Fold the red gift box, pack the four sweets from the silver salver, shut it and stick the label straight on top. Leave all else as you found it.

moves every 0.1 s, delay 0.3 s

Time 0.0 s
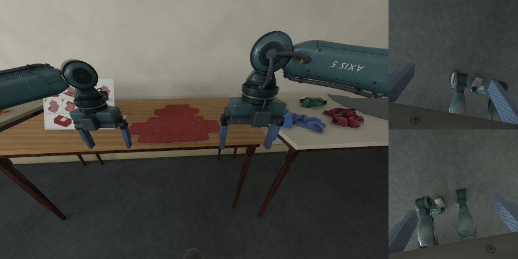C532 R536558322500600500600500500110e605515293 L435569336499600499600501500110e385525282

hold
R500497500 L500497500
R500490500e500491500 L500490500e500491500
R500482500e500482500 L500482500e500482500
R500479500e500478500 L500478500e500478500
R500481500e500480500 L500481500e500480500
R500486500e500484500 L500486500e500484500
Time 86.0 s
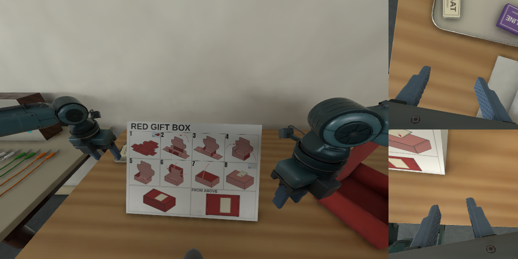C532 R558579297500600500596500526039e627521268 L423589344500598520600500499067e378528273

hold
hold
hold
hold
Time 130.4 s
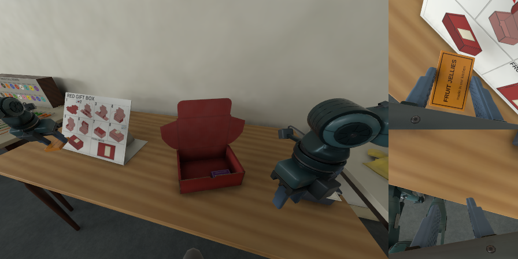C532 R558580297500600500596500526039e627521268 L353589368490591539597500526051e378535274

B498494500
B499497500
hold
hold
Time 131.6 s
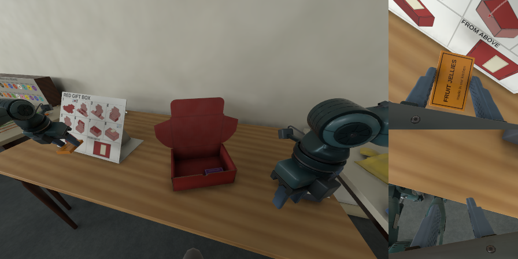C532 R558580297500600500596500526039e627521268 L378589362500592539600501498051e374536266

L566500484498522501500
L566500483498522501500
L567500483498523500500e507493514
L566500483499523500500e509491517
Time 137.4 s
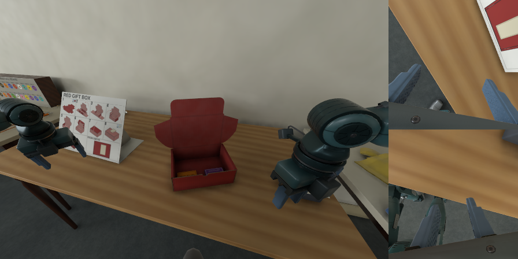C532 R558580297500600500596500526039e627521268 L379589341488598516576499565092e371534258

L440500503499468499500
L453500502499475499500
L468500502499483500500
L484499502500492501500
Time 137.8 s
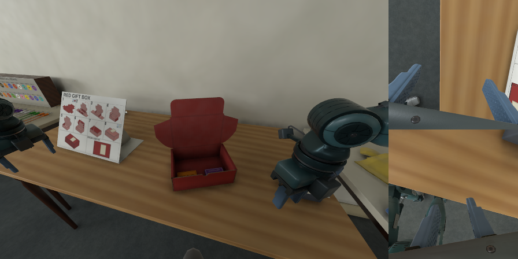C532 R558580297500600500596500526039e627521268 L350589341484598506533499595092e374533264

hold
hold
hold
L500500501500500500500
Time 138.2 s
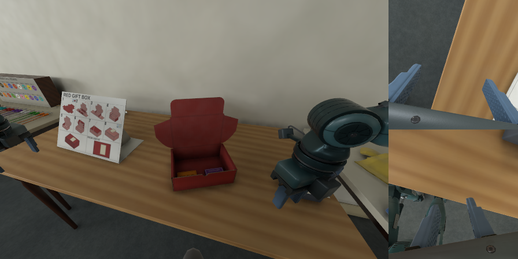C532 R558580297500600500596500526039e627521268 L341589342483599503517500599092e376533269

hold
hold
B500502500
B501505499
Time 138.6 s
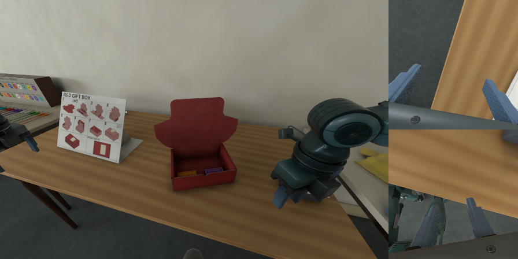C532 R558580297500600500596500526039e627521268 L341589342483598503517500599092e376533269

B502508498
B502510498
B503512498
B503514497
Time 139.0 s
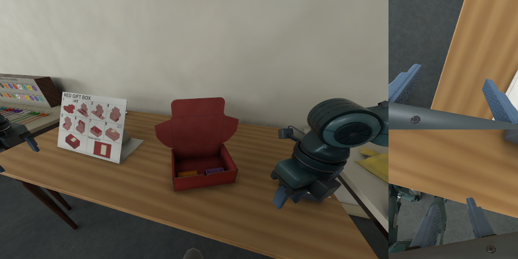C532 R558580297500600500596500526039e627521268 L341589342483598503517500598092e376533270

B504517496
B504519496
B505521496
B505523495
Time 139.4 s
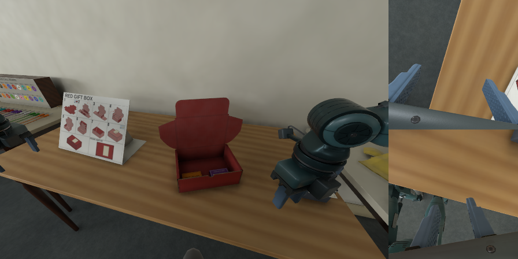C532 R558580297500600500596500526039e627521268 L341589342483598503517500598092e376533269

B506525495
B506527494
B506529494
B507531494
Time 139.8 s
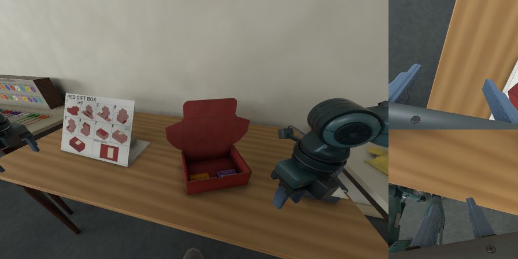C532 R558580297500600500596500526039e627521268 L341589342483598503517500598092e376533270

B507532494
B507533493
B508534492
B508536492
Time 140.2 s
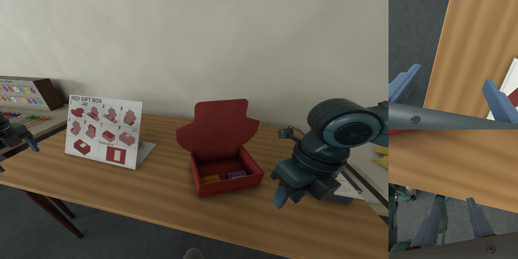C532 R558580297500600500596500526039e627521268 L341589342483598503517500598092e376533269

B508537493
B508538493
B509538492
B509538492
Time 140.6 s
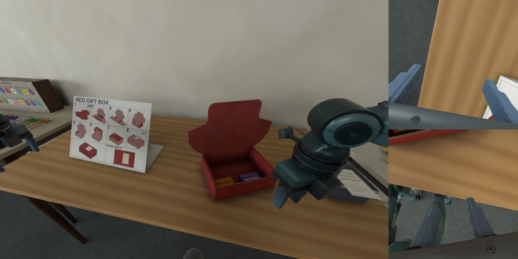C532 R558580297500600500596500526039e627521268 L341589342483598503517500598092e376533269

B509539492
B509540492
B509539492
B509539492
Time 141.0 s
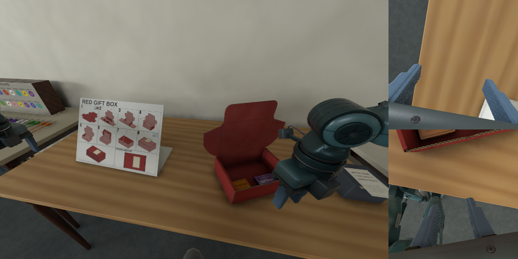C532 R558580297500600500596500526039e627521268 L341589342483598503517500598092e376533269

B509539492
B508539492
B508538492
B508537492
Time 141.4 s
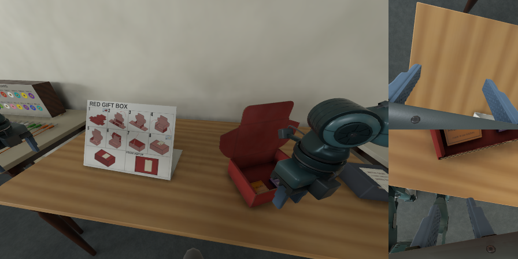C532 R558580297500600500596500526039e627521268 L341589342483598503517500598092e376533270

B508536492
B508535493
B508534493
B508533493
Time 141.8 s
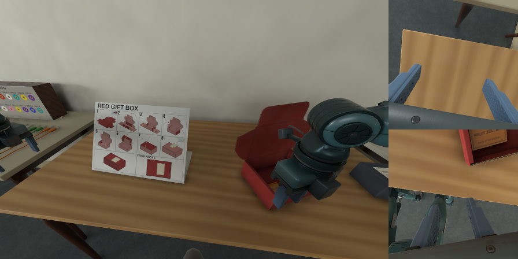C532 R558580297500600500596500526039e627521268 L341589342483598503517500598092e376533269

B507531493
B506529494
B506528495
B506526495
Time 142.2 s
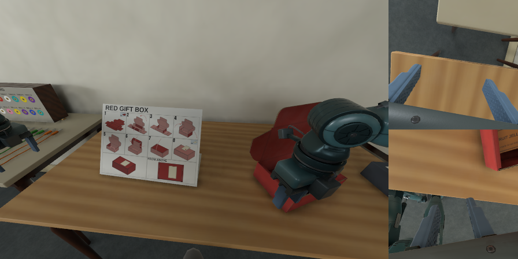C532 R558580297500600500596500526039e627521268 L341589342483599503517500598092e376533269

B506524495
B505522495
B504521496
B504518496
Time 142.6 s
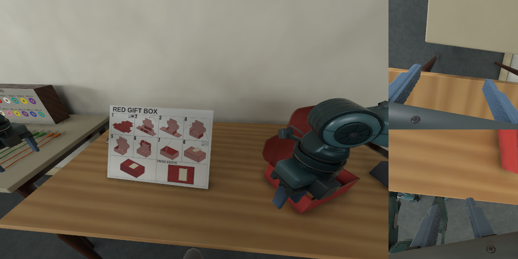C532 R558580297500600500596500526039e627521268 L341589342483599503517500598092e376533269

B504516497
B503513497
B502511498
B502509498
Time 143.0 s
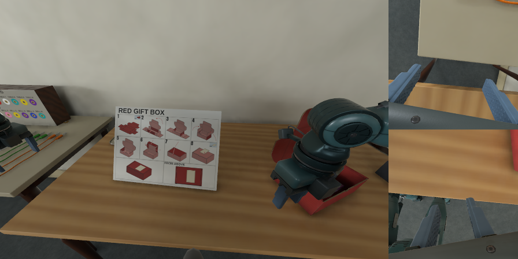C532 R558580297500600500596500526039e628521268 L341589342483599503517500598092e377533269

B501506499
B501503499
B500502499
B499503494
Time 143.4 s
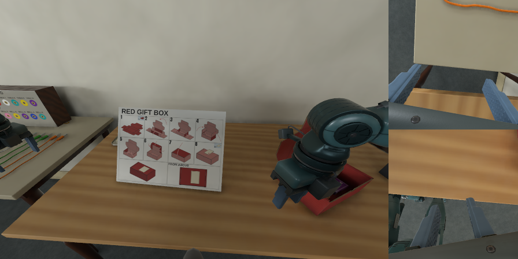C532 R558580297500600500596500526039e627521268 L341589342483599503517500598092e376533269

B498507485
B496513475
B495518465
B494522456
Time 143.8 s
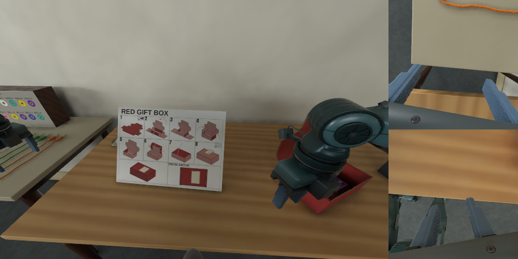C532 R558580297500600500596500526039e627521268 L341589342483598503517500598092e376533269

B493526448
B492529442
B492532436
B491534431
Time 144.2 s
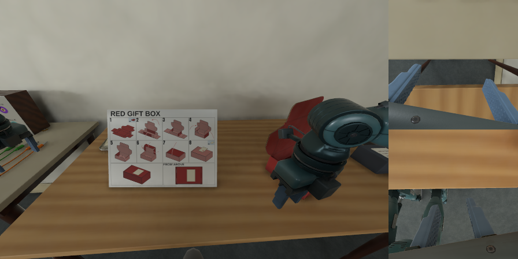C532 R558580297500600500596500526039e627521268 L341589342483598503517500598092e376533269

B491536428
B491537426
B491537426
B491537427
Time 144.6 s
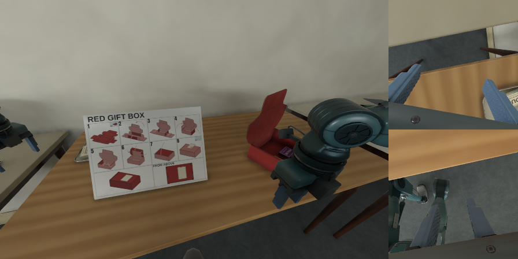C532 R558580297500600500596500526039e627521268 L341589342483598503517500598092e376533270

B491535429
B492533433
B492531438
B493528444
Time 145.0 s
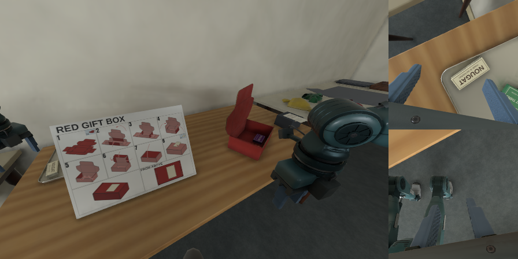C532 R558580297500600500596500526039e627521268 L341589342483599503517500598092e376533270

B494524451
B494520459
B495516468
B497511478
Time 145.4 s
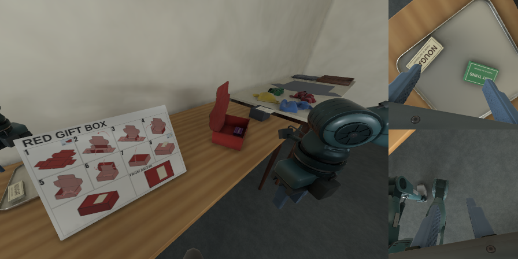C532 R558580297500600500596500526039e627521268 L341589342483599503517500598092e376533270

B499506489
hold
hold
L499511503 B500500500
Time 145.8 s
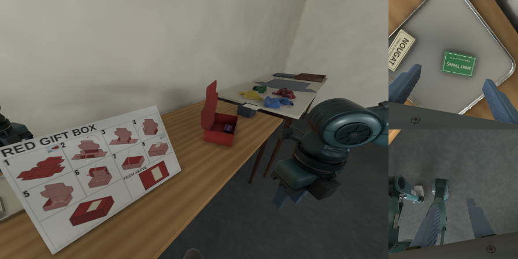C532 R558580297500600500596500526039e627521268 L341589342483598503517500598092e376533270

L499522506
L499526508
L499523507
L499513504
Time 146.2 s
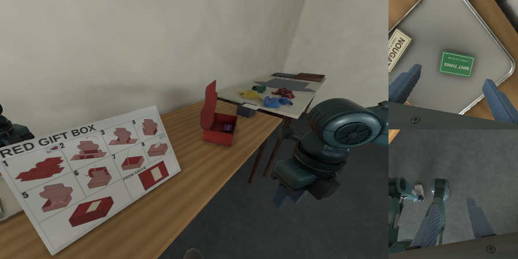C532 R558580297500600500596500526039e627521268 L341594343483598503517500598092e377535271

L499504501
hold
hold
L500509500500499500500
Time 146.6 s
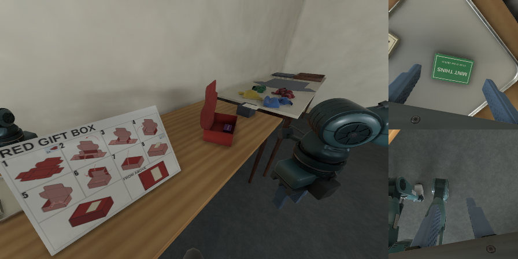C532 R558580297500600500596500526039e627521268 L341600345483599503517500599092e378537274

L499518501
L499524501500499500500
L500525500500499500496
L500522500
L500518500500500500497
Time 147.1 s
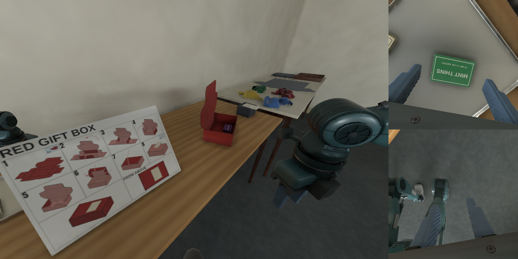C532 R558580297500600500596500526039e627521268 L340606345483599503516500599092e379540276

L500510500
L500503500
hold
L500500500500500500496
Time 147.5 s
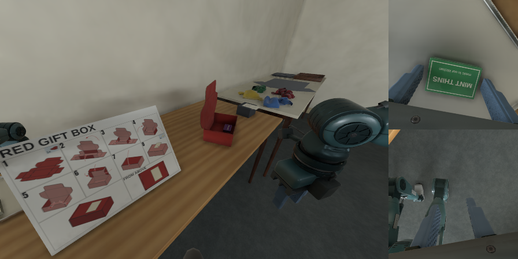C532 R558580297500600500596500526039e627521268 L341615345483599502516500599086e379543277

hold
L500500500500500500496
hold
L500500500500500500496
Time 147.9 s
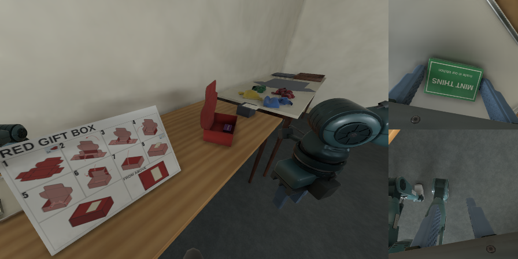C532 R558580297500600500596500526039e627521268 L340615345483599502516500599082e379543277

hold
L500500500500500500496
hold
L500500500500500500496
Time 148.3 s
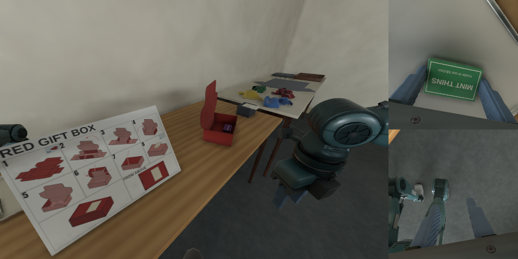C532 R558580297500600500596500526039e627521268 L341615345483599503516500599074e379543277

hold
L500499500
L500496500
L500492500
L500487500
L500484500e500489497
L500484500e500489498
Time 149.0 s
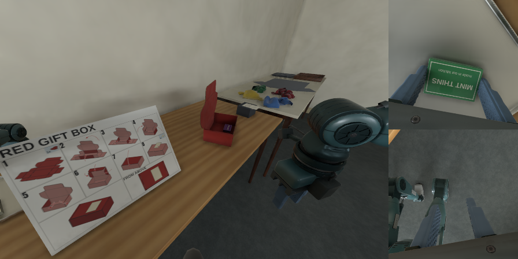C532 R558580297500600500596500526039e627521268 L341613345483599502516500599074e379543276

L500488500e500494498
L500494500e500499497
hold
hold
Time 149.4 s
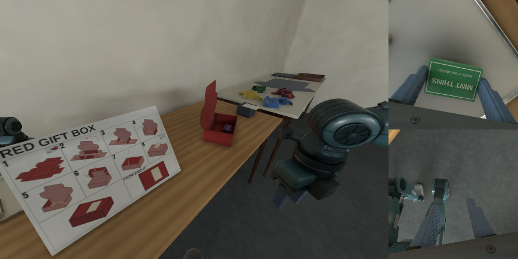C532 R558580297500600500596500526039e627521268 L341607345483599503516500599074e379539276

hold
L500491500
L500481500
L500471500
L500467499
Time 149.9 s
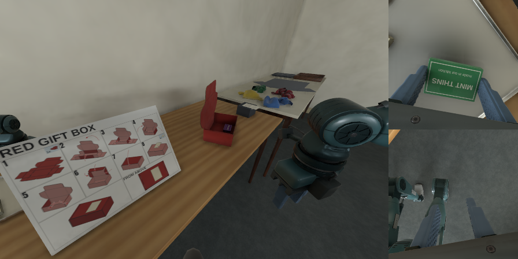C532 R558580297500600500596500526039e627521268 L341606345483599502516500599074e379539275

L500471500
L500479500
L500489500
hold
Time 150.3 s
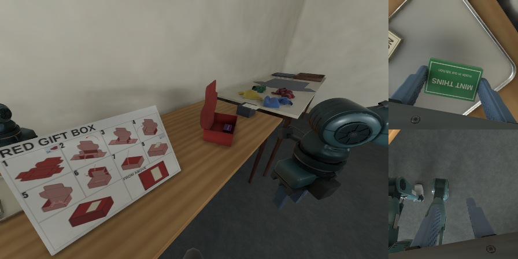C532 R558580297500600500596500526039e627521268 L340593345483599503516500599074e378535274

hold
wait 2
B500499502
B501496509
B503491519
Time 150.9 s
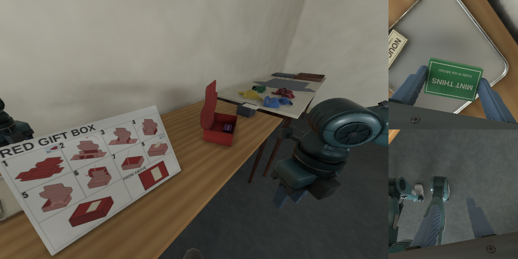C532 R558580297500600500596500526039e627521268 L340589345483598503516500599074e378534274

B506485530
B507480539
B509477547
B510474555
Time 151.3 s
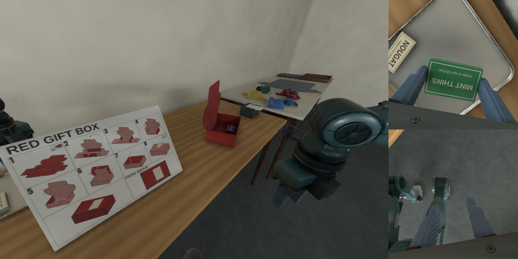C532 R558579297500600500596500526039e627521268 L340589345483599503516500599074e379534274

B511471562
B512468566
B514466570
B514465573
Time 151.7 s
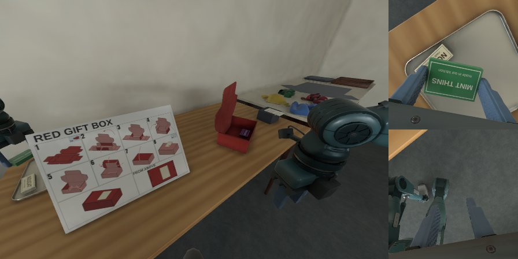C532 R558580297500600500596500526039e627521268 L340589345483599503516500599074e379534274

B514465574
L500500500 B514465573
B514465572
B513467569
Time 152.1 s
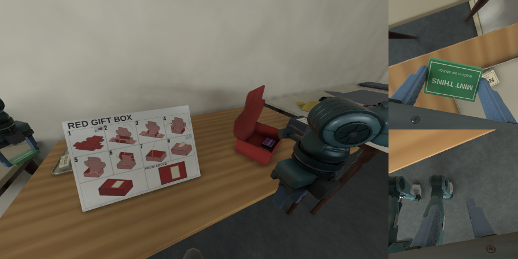C532 R558580297500600500596500526039e627521268 L340589345483599503516500599074e378534274

B512469564
B511472558
B510476551
B508480544
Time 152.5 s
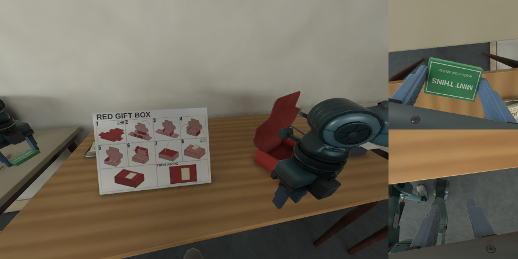C532 R558580297500600500596500526039e627521268 L340589345483599503516500599074e378534274

B506483535
B504487525
B502493515
B501498506
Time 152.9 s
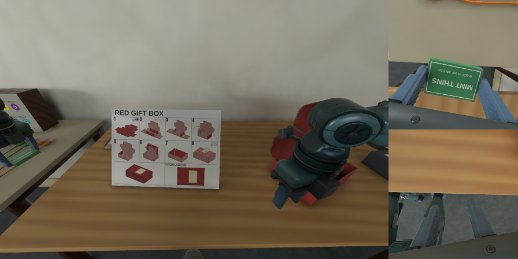C532 R558580297500600500596500526039e627521268 L340589345483599503516500599074e379534274

B500499501
B499496500
B498493501
B498491502
